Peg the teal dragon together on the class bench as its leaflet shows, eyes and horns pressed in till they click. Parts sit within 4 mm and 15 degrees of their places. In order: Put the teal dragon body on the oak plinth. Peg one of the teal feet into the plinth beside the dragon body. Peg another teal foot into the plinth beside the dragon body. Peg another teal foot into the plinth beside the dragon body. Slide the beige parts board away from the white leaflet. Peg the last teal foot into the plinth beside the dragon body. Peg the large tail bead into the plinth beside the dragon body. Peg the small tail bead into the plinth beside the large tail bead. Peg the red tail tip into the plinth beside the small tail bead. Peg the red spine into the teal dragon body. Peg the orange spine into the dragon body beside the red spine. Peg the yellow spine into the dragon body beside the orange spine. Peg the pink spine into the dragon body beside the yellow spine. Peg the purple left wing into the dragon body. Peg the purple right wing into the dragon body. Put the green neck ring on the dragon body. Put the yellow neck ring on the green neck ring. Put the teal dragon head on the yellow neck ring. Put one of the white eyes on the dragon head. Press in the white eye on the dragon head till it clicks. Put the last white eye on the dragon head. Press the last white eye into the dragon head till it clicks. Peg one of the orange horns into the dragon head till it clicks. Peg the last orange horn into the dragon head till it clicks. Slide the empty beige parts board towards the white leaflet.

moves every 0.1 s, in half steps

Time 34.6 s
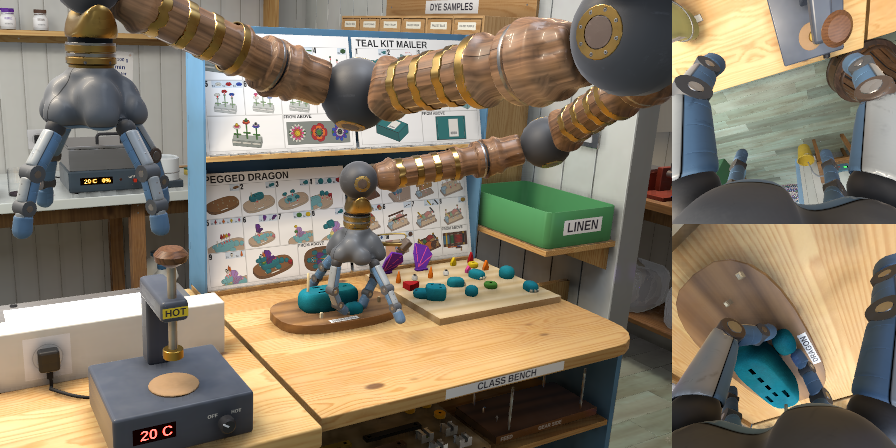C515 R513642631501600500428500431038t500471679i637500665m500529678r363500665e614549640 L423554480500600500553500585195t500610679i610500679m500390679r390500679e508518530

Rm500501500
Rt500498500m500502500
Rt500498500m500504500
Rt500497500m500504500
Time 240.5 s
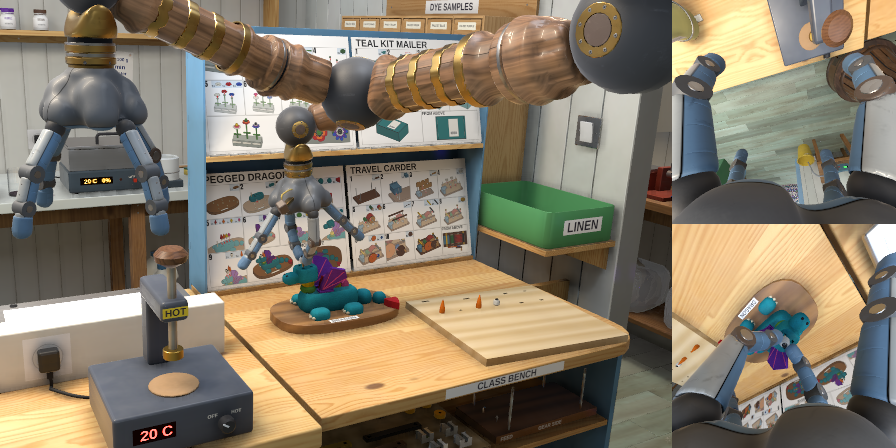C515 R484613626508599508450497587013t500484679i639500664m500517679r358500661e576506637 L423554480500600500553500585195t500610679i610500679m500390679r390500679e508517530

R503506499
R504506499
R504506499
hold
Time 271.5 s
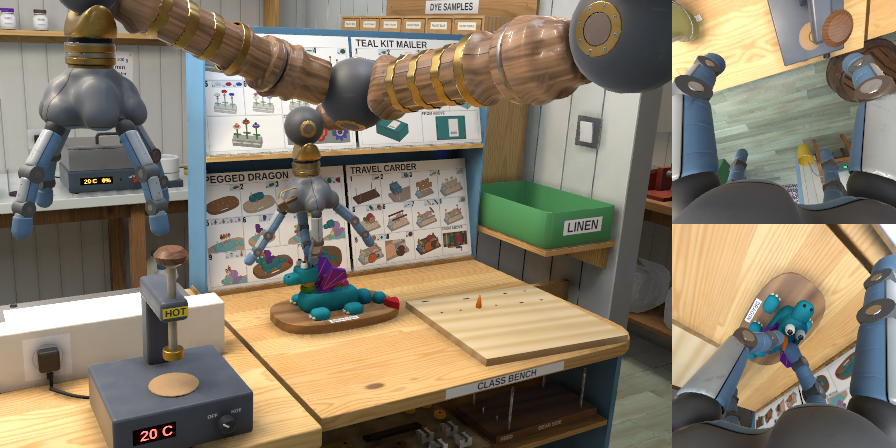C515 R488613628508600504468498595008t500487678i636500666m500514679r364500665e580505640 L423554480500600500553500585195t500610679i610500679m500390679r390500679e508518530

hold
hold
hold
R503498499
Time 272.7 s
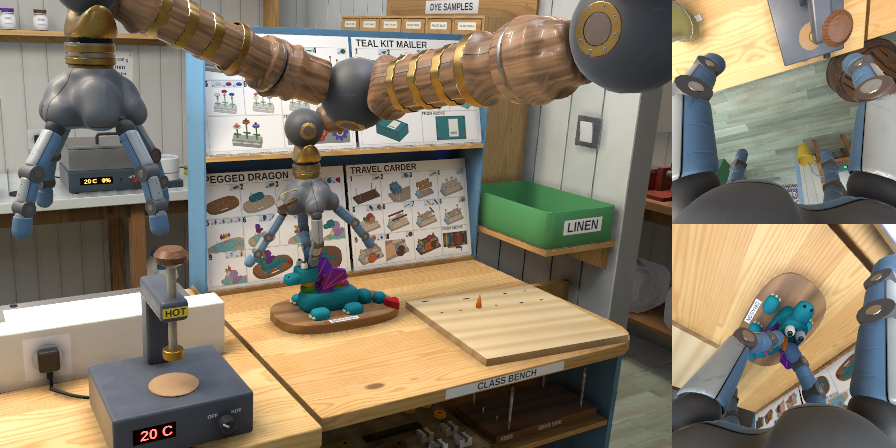C515 R488614628508600504468498595008t500487678i636500666m500514679r364500665e580506640 L423554480500600500553500585195t500610679i610500679m500390679r390500679e508518530

R501500498t500507496m500489494
R501502498t500515491i502500498m500478486r502500502
R503504499t500522486i499500500m500468477r505500504
R504506499t500522485i497500502m500468476r507500505
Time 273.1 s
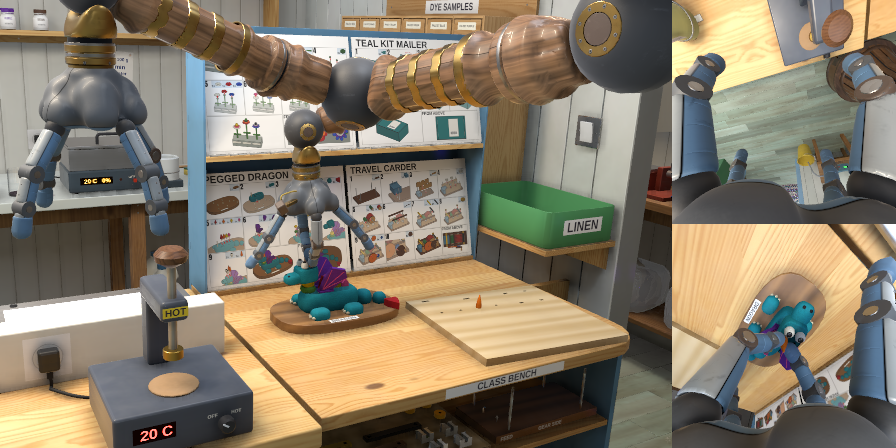C515 R488615629508600504468498595004t500489678i633500669m499512678r367500667e580506639 L423554480500600500553500585195t500610679i610500679m500390679r390500679e508518530

R506510500i497500502r508500505
R506516500r508500505
R506522502t500521486i501500500r508500505e490514493
R506528502m501468477r509500505
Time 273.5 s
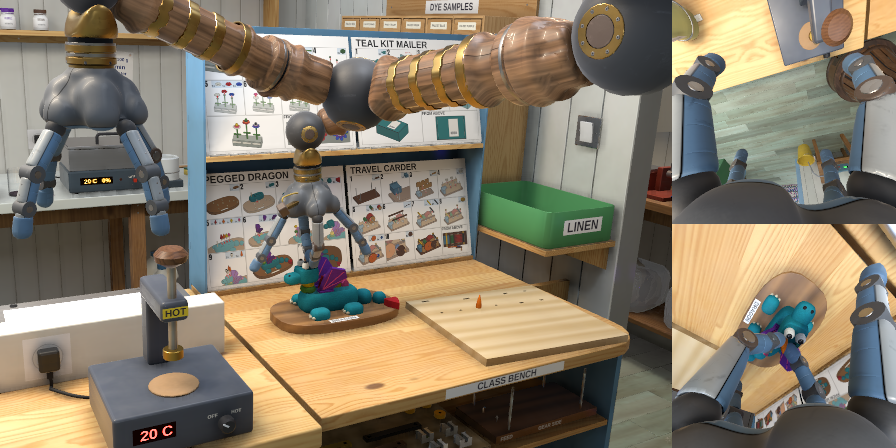C515 R489616629507600505468498595004t500489677i628500672m499512678r376500673e580507640 L423554480500600500553500585195t500610679i610500679m500390679r390500679e508518530

R504530499i502500499r508500504
R504536501i499500500
Ri497500502r504500502
hold
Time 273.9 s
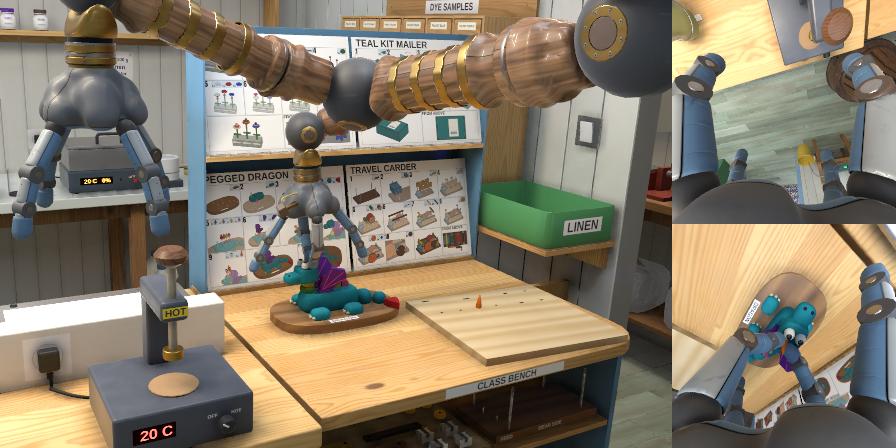C515 R489616629507600505468498595004t500489677i627500672m498512677r383500676e579507639 L423554479500600500553500585195t500610679i610500679m500390679r390500679e508518529

R506524502i496500502r502500501
R508512502i499500501
R506504500
R504496499i499500500m501468477
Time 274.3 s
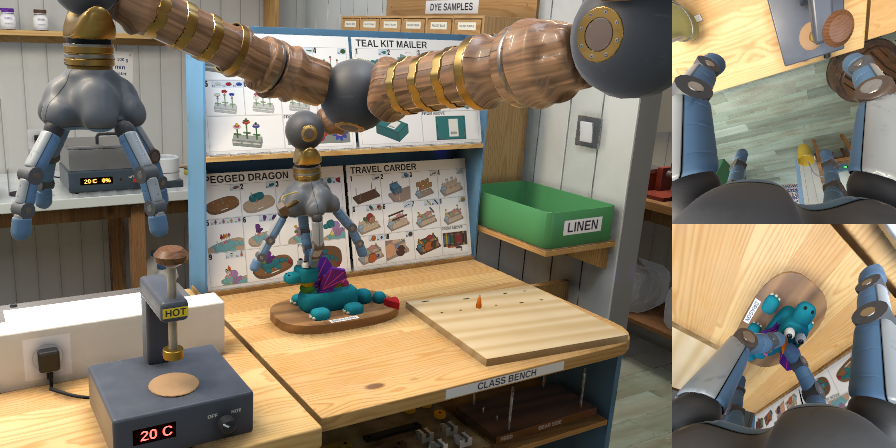C515 R489616629508600504468498595004t500489677i627500673m499512678r384500677e580507640 L423554480500600500553500585195t500610679i610500679m500390679r390500679e508518529

R505496497i502500498
hold
R503498497
hold
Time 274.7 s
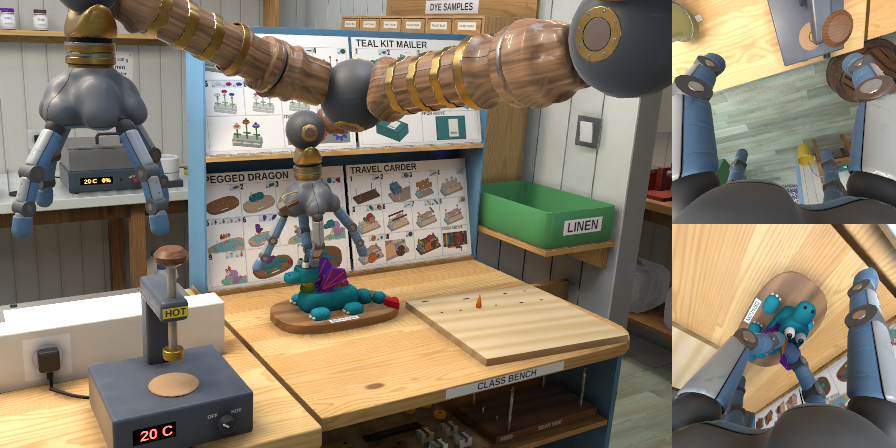C515 R489615629508600504468498595004t500489677i622500675m499512678r384500677e580506640 L423554480500600500553500585195t500610679i610500679m500390679r390500679e508518530

Rt500516490i506500497m501475483
Rt500506497i502500499m500491495
R503500499t500499500i499500500m500501500
Rt500499500m500501500
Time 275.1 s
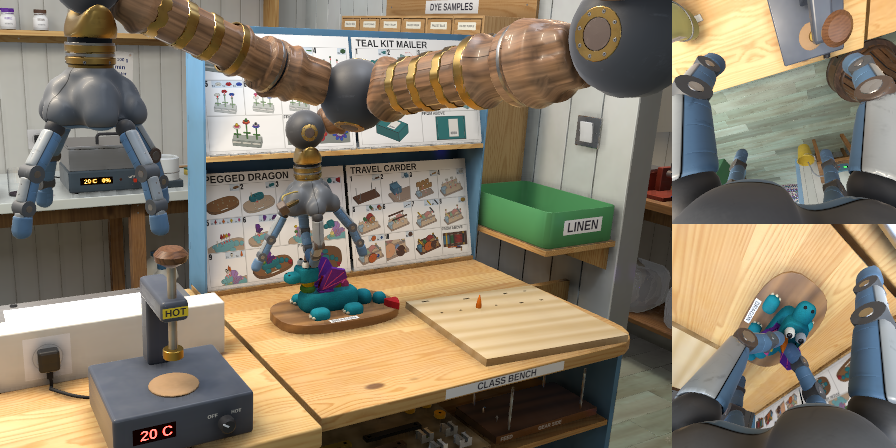C515 R489615629508600504468498595006t500488678i624500674m499513678r384500677e580506640 L423554480500600500553500585195t500610679i610500679m500390679r390500679e508518530

Rt500498499i498500501m500502499
Rt500498499i497500502m500502499
Rt500497500i503500499m500503500r493500497
Ri504500498
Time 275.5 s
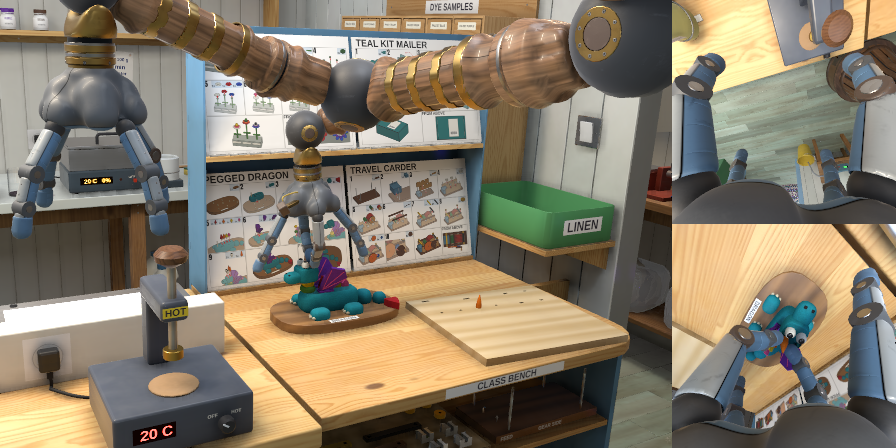C515 R489616629508600504468498595012t500484677i623500675m499516678r381500676e580507640 L423554480500600500553500585195t500610679i610500679m500390679r390500679e508518530

R501496498i509500494r490500495
R499476496t500499501i513500491m501502501r485500491e491488495
R503454497t500498501i517500488r485500490e496476501
R519446500502506501500m501502501r486500490e514468510
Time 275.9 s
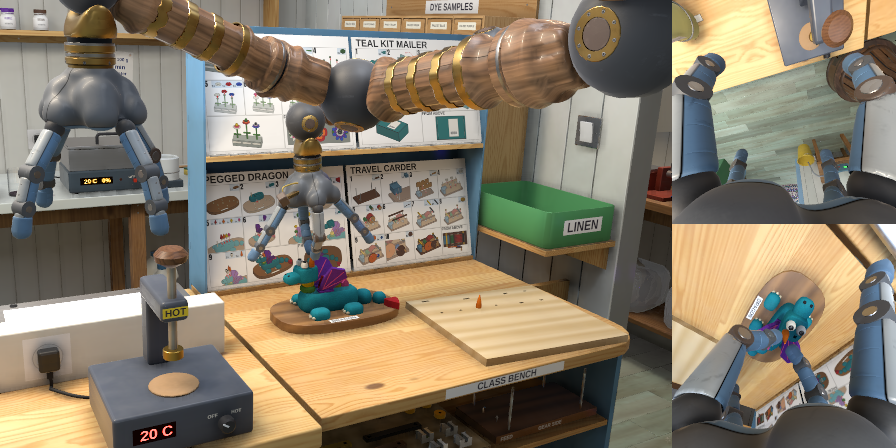C515 R489611629508600505468498595015t500483678i632500669m500518678r367500668e581503641 L423554480500600500553500585195t500610679i610500679m500390679r390500679e508518530

R541452502499512502500i509500493r488500491
R569468513499516502500t500499500i505500496r491500493
R594490521499522502500i505500496r494500495e576490540
R602496521497526501500i505500496e582490538
